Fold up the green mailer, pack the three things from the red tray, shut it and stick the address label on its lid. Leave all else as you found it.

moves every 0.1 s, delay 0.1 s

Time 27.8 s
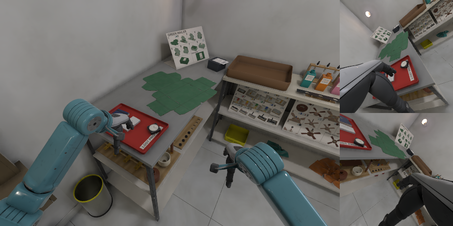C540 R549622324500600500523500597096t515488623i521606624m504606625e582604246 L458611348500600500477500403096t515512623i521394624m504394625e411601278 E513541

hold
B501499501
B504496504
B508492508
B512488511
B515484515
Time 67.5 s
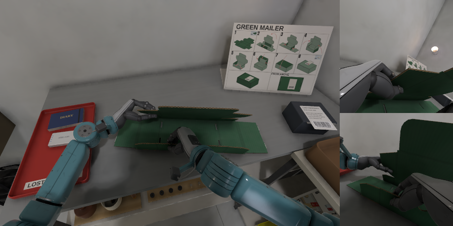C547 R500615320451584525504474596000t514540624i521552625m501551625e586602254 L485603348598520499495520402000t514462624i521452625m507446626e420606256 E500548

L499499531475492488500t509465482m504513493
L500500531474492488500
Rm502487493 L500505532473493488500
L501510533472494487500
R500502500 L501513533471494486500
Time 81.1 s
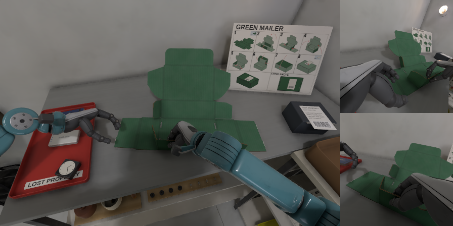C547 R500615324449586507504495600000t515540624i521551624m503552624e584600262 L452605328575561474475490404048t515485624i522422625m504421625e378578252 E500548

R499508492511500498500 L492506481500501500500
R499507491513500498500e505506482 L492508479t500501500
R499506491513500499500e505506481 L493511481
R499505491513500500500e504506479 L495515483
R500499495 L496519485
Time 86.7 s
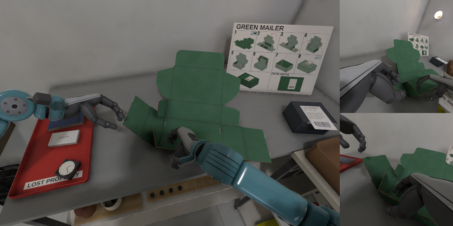C547 R500616319450586510504491599042t515518625i522575625m504575625e585602257 L460590327575561474474490404026t515473624i521432626m504431625e378574257 E500548

hold
hold
L500500499
hold
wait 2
R500498500e497500496 L500497500
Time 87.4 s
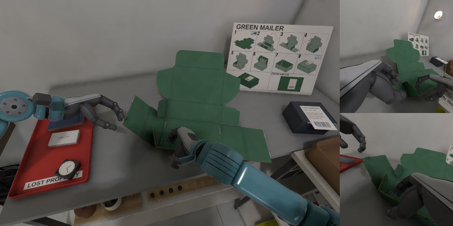C547 R500616319450586510504491599044t515517625i522576625m504576625e585602257 L460590326575561474474490404028t515475624i521431625m504431625e378574257 E500548

R499490500e488500485 L500490500e502493499
R499482499e480496477 L500482499e504487498
R500477499e477492476 L500476499501500500500e505483498
R501475500e477490478 L499475500e504482499
R500477500e478488481 L500477501e504483499
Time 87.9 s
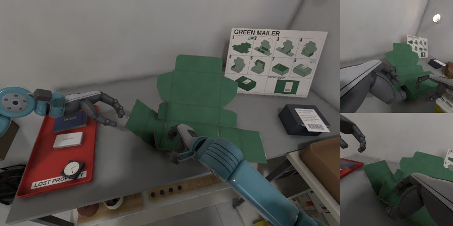C547 R500615322450586510504491599044t515517625i522576625m504576625e577607253 L460588329575561474474491404028t515475624i521431625m504431625e379577259 E500548

R500482500e480487481 L500482501e505484499
R500490500e482489481 L500491500499500500500e505489498
R500498500e487496487 Le503496498
Re494501495
hold
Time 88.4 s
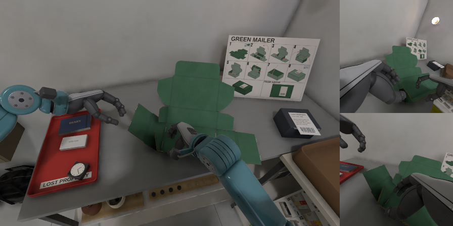C547 R500617324450586510504491600044t515517625i522576625m504576625e567610246 L460590332575561473474490404028t515475624i521431625m504431625e381578261 E500548

hold
hold
R520497502496503505500e519497501 L517506502501499507500
R540496505492505509500 L535512505502498515500
R550496506491506510500 L543513506502498517500
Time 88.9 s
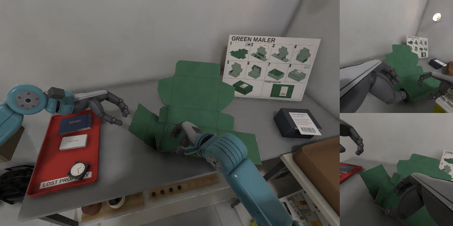C547 R506616324447584508507495600044t515517625i522576625m504576625e571610246 L465592332571566475476489404029t515475624i521431625m504431625e383578263 E500548

R549496504492506510500 L542514505502497517500
R547497502494505508500 L540515502504497517500
R547498501496503506500 L541515499506498516500
R548500500498502504500 L541516494508498514500
R547501499499501503500 L540517489511498513500
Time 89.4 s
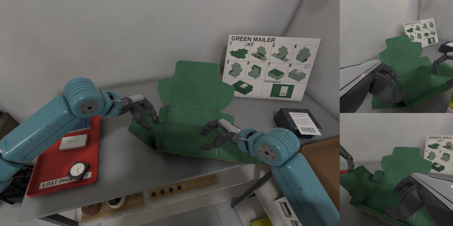C547 R531614325435576504515508599044t515517625i522576625m504576625e588606240 L486601333548586483484490402029t515475624i521431625m504431625e399582278 E500548

R546502498 L537517484513499512500
R544502498500500501500 L536518481514499511500
R528501499 L536518480514499511500
L537518480514500511500
L536518481514500511500
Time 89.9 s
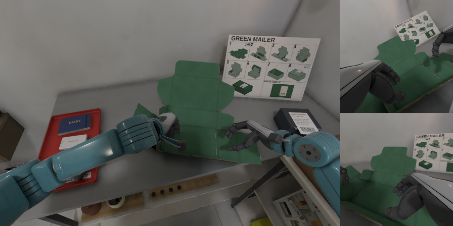C547 R551615324433574504516509598044t515517625i522576625m504576625e602598232 L506611325528596506486511402029t515475625i521431625m504431625e418590281 E500548

L533517482514499510500
L521510488509499506500
R500500500
hold
hold
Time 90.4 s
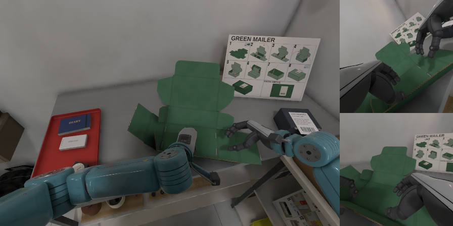C547 R551615324433574504516509598044t515517625i522576625m504576625e602598232 L516617319517596522485525404029t515475625i521431625m504431625e433595279 E500548

hold
hold
L499508498504501500500t500494500i500504500m500505500
L499516497507501499500e492504493
L499521499507500499500t500494500i500504500m500506500e493505492
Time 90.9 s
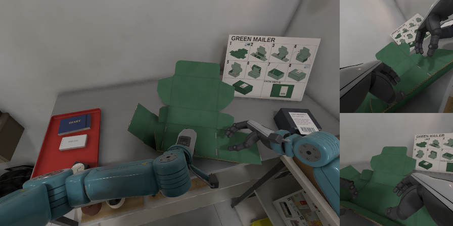C547 R551615324433574504516509598044t515517625i522576625m504576625e602598232 L516619318518595525484528405024t515472625i521433625m504433626e432596279 E500548

L500522502505500499500t500495500i500504500m500506500e495505492
L500523505503500499500t500496500i500504500m500505500e497504494
L500522506t500495500i500504500m500506500
L501515505t499500500i500504500m500506500
L501506502t500501500i500504500m500506500
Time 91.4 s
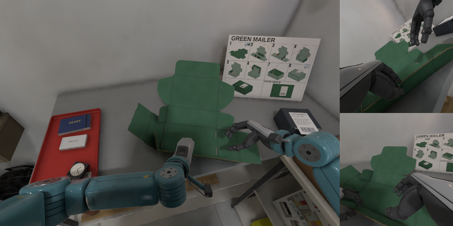C547 R551615324433574504516509598044t515517625i522576625m504576625e602598232 L516630321519593531485534407009t515465625i521439625m504442626e430598275 E500548

L500502501t500502500i500505500m500506500
L500503501i500505500
Li500505500
Li500505500
L500500500t500492498i500503498m500503498
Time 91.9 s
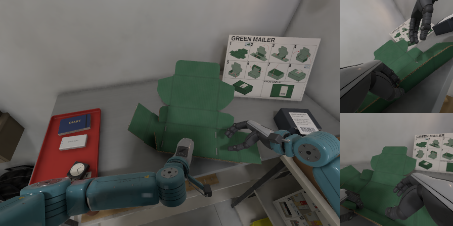C547 R551615324433574504516509598044t515517625i522576625m504576625e602598232 L517632321519593531485534407004t515467625i521446626m504449626e430598275 E500548

Lt502479492i499511494m501507496
Lt504468485i498517490m501511493
R500500501501501501500e502498500 Lt504468484i498518491m501513493
R499502504502501501500e507495501 Li498517491
R498505508503501500500e512490504
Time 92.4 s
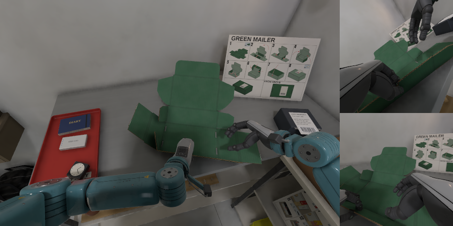C547 R551615325433574505516508598044t515517625i522576625m504576625e602598232 L517632321519593531485535407000t515462623i522450624m504450625e430598275 E500548

R498507510504502500500e518485507
R500510510504503501500e523479507
R503513508505502502500e526474507
R507516504505501503500e528469507
R513519498505501503500e528466506
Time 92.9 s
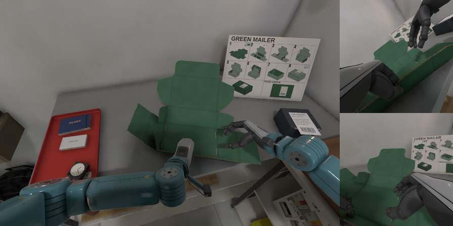C547 R551620330432572513519501598044t515517625i522576625m504576625e613589235 L517632321519593532484535407000t515462623i521450624m503450625e430598275 E500548

R519519493504500503500e527463504
R524517487502499504500e524462503
R528514482501498504500e521462501
R530512479500498504500e517465499
R528508480499498504500
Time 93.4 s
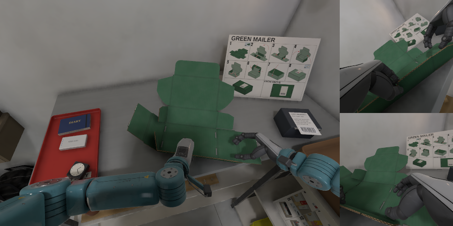C547 R563629323427567515518497598044t515517625i522576625m504576625e626569237 L517632321519593531484535407000t515462623i521450624m503450625e430598275 E500548

R522505483498499503500
R515503488498499502500
R508501494
hold
R499500500
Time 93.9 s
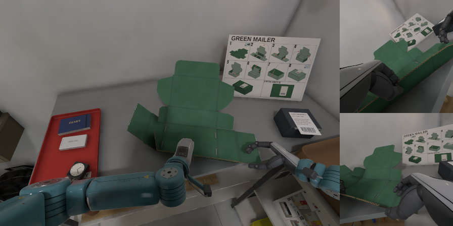C547 R572631317424564513516500599044t515517625i522576625m504576625e630558236 L517632321519593531484535407000t515462623i521450624m503450625e430598275 E500548

hold
hold
Lm502513492
L500500500498500500500
L500500502491500502500
L500499503484500503500
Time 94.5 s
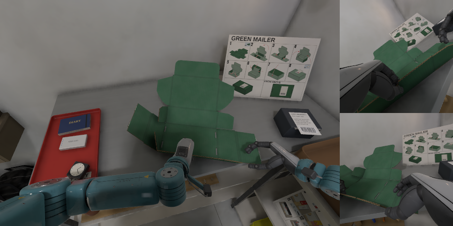C547 R571631317424564512516500599044t515517625i522576625m504576625e630558236 L517632321519593530484533407000t515462623i521450624m506450625e430598275 E500548

L500499503480499503500
L501500503481500503500e510490513
L501503504488500502500
L501507506
L501508506i499515492
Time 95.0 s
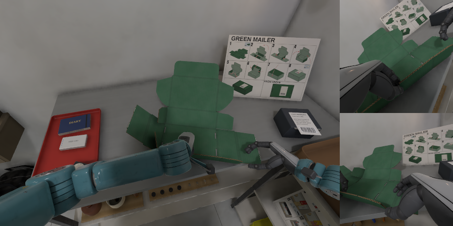C547 R571631317424564512516500599044t515517625i522576625m504576625e630558236 L517632322514599503484505401000t516463624i521451623m506450624e434594281 E500548

L501507505499500500500
hold
L500508502
hold
hold
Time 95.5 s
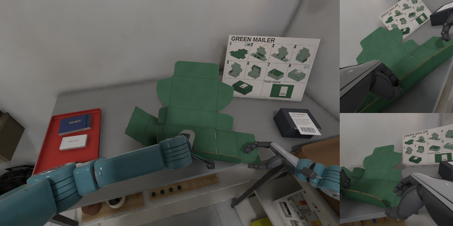C547 R571631317424564512516500599044t515517625i522576625m504576625e631558237 L517632324515599501483504401000t515463624i519451623m506451624e435594282 E500548

R496506504t500498500i499502500m500502500 L500509500500499501500
R491512507 L500509499t505468484i500516492m499510495
R487511507
R485507507500499500500m500501500 L500509499
R483505506
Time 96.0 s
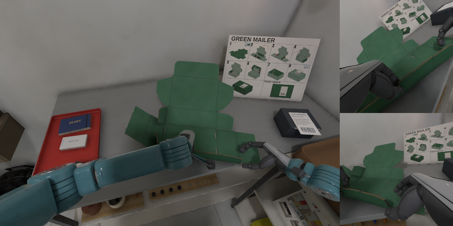C547 R567635319424564512516500599048t515515625i521578625m504578625e629563238 L517632324514599502484504401000t515463624i520452623m508451624e435594282 E500548

R484504508
R490501518
R496499529
R495497534
R490497532
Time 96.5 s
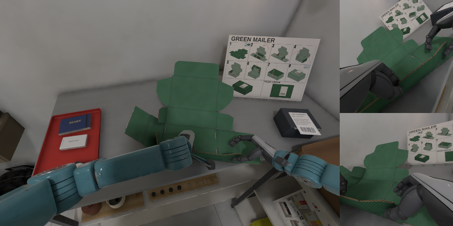C547 R561636328424564512515500599050t515514625i521578625m504578625e626568246 L517632324514599502484504401000t515463624i521452623m508451624e435594282 E500548

R482498526t500502499
R476499519
R473500512t500503500
R474501507t500503500
R476501501
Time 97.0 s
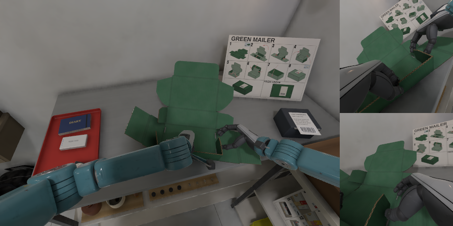C547 R550635339424564511515500599049t514515624i521578625m504578625e620572256 L517632324514599502484504401000t515463624i521452623m508451624e435594281 E500548

R478502497
R482502494
R486502493t501500500
R488502492t502500501
R489503492t502499501
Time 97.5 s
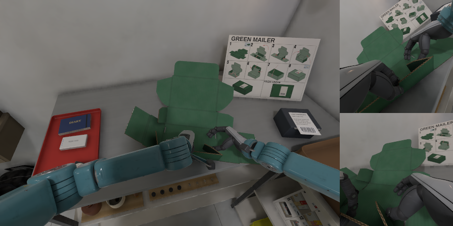C547 R539635336424564512515500599046t514517624i521578625m504578625e615581254 L517632324514599502484504401000t515463624i521452623m508451624e435594281 E500548

R490503492
R495502493t501498500
R511497504t500498500
R529493515t500497500
R541491514t500497500
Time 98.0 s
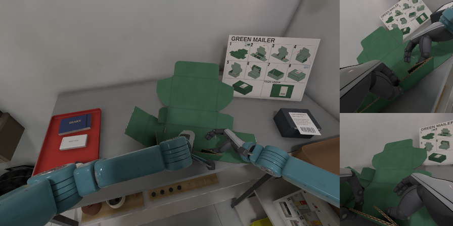C547 R540635335424564512515500599047t516517625i521578625m504578625e615583252 L517632324514599502484504401000t515463624i521452623m508451624e435594282 E500548

R545490506t500498500
R546491502499501500500t499499500
R545493504498502501500t499500500
R539499513495503502500
R533504524492505503500e497472529
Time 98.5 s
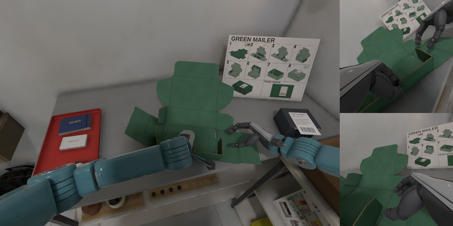C547 R563630338424564512517502598049t515515625i521578625m504578625e625563255 L517632324514599502484504401000t515463624i521452623m508451624e435594282 E500548

R529508532490506503500e488480535
R527512535489507503500e481484540
R527512538489508503500e475488542
R526512537489508503500e472497537
R518507525493506502500
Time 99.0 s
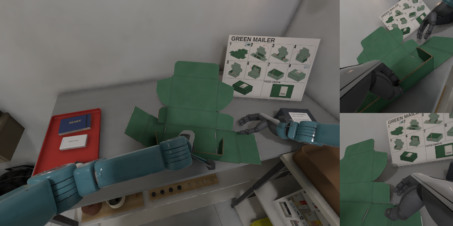C547 R578634356421560510528521594049t515515625i521578625m504578625e618552275 L517632324514599502484504401000t515463624i521452623m508451624e435594281 E500548

R507503510
hold
hold
R501502501
hold
R495502501
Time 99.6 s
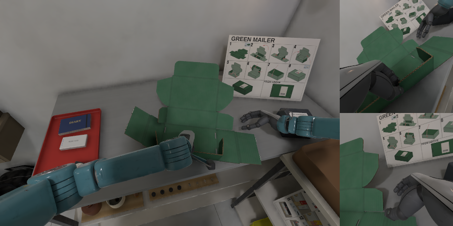C547 R581636360420559511531525592049t515515625i521578625m504578625e613553281 L517632324514599502484504401000t515463624i521452623m508451624e435594281 E500548

R481505501 L500509499
R470507501
R465506502
R468500497499500500500
R478489485
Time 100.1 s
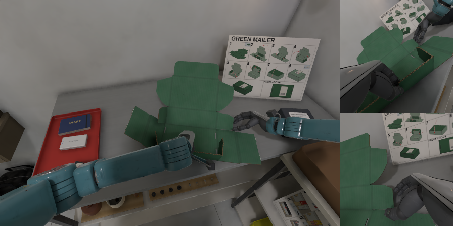C547 R570638360420560511531525592049t515515625i521578625m504578625e611555282 L517632324514599502484504401000t515463624i521452623m508451624e435594281 E500548

R485481476
R484481475
R480485480
R475489487i501498501
R471494494
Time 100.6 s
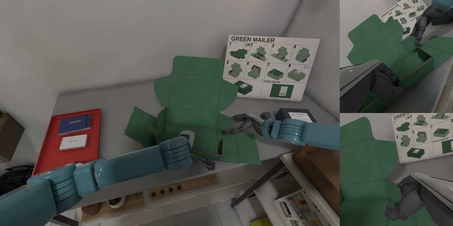C547 R559629350421560511532526591049t515515625i520580625m504578625e619553272 L517632324514599502484504401000t515463624i521452623m508451624e435594281 E500548

R471498499
R474502503i501497500
R478505506
R482507509
R485508510
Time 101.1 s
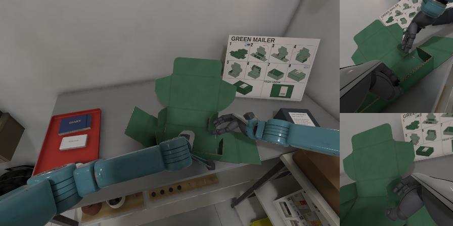C547 R545628349420560511532526591048t515515625i521577626m504578625e616560273 L517632324514599502484504401000t515463624i521452623m508451624e435594281 E500548

R497505505502500499500i500500499
R521496493505500497500i500501499
R542489483507500494500
R548485479507499494500i500502500
R546486477507497495500
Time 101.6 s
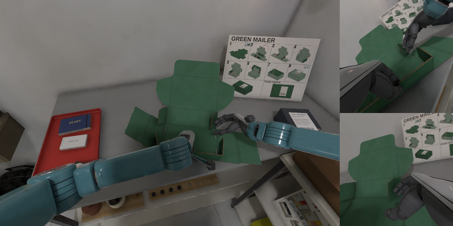C547 R550628348424563514533519593048t515515625i522577625m504578625e619561268 L517632324514599502484504401000t515463624i521452623m508451624e435594281 E500548

R542488472505492497500
R537492468503488500500
R531494468501486502500e512469483
R526497468500485503500e508476487
R525498465499483503500e506485486
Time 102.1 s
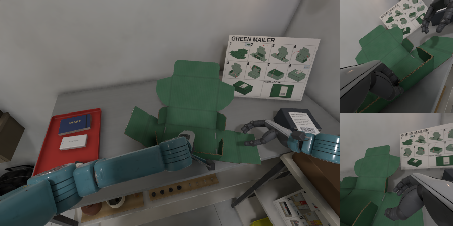C547 R571621332424565509518509598049t515515625i522578625m504578625e630547253 L517632324514599502484504401000t515463624i521452623m508451624e435594281 E500548

R527497464499483504500e506492480
R520499473498488503500e504497484
R509501489498494501500
hold
hold
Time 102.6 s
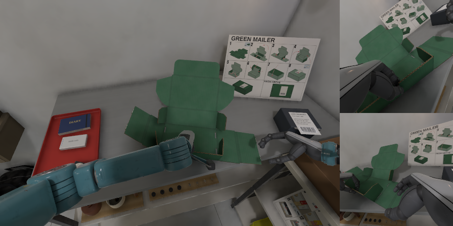C547 R581620316422561490495510599049t515515625i522578625m504578625e632543245 L517631324514599502484504401000t515463624i521452623m508451624e435594281 E500548

hold
hold
R500501502
R501501503
R501501503
hold
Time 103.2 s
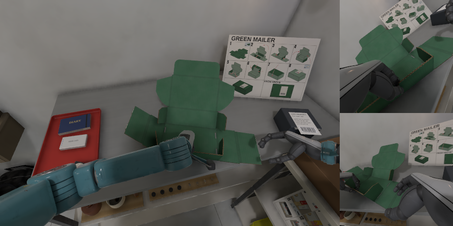C547 R581620317422561489495511599049t515515625i522578625m504578625e632543245 L517631324514599502484504401000t515463624i521452623m508451624e435594281 E500548

hold
R503503491t500499500i499501500m500501500 L499508497505497500500
R505506482 L499507494511495500500
R506508478m500501500 L499506493514495499500
R505510479 L499505494514495499500
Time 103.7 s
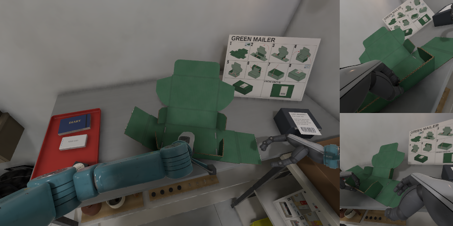C547 R582621313422561489495511599050t515514625i521579625m504579625e633543243 L517631323515598510488512401000t515463624i521452623m508450625e435596279 E500548

R503513482 L500503494514494499500e501507489
R502517484 L500501495512495499500
R501521488 L501491501502497500500
R500523493 L501481508490498502500
R500524498 L502476513484499503500i499516491m497512493
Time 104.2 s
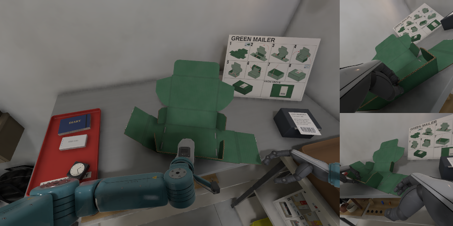C547 R584629303422561489495511599050t515514625i521579625m504579625e633544240 L517630321514595529496530405000t515463623i521451623m508450625e435599275 E500548

R500522504 L502477514482500503500
R502515518 L502478515482500503500
R503507530 L502479516482500502500m502513492e517480521
R503502532 L503481516483500502500e516478520
R502500525 L503484515486500502500e514477519
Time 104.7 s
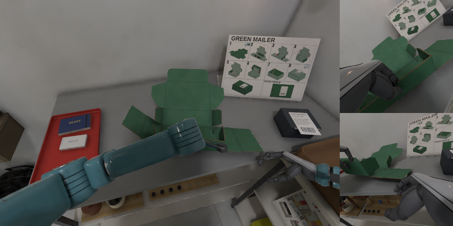C547 R585638310422561489494511599050t515514625i521579625m504579625e630550251 L517618327509600497496498400000t514462623i520451623m503450625e444591285 E500548

R500499513 L502491509492500501500e508485512
R497497503 L500499501499500501500e500496504
R495493499 L498510490509500499500e487508495
R494490500 L497520482518500498500e478518486
R491487501 L496527479522500497500e477523480
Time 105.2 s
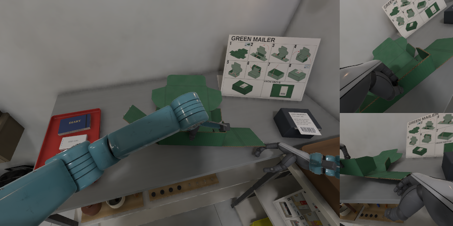C547 R584637316422561489495511599050t515514625i521579625m504579625e628550254 L518616329508599489496490401000t515462623i520451623m507450625e445586289 E500548

R489486501i501501501 L497529480522500496500e480522478
R485484502 L498530483518500496500
R480481503 L499529486511500497500
R473479504 L499521493497500499500t504469484i500517490m498512493
R468478505 L499512500485500500500
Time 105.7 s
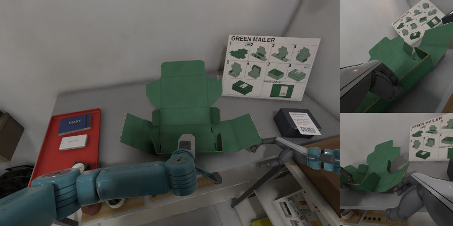C547 R577628317422561489495511599051t515514625i521580626m504579625e630546252 L517630321514596523496524403000t516462623i520451624m507450625e436596278 E500548

R464480506 L500507502486500501500
R461484506i500501499
R459490506 Lt503467484i500515492m498511494
R460494506
R465499505
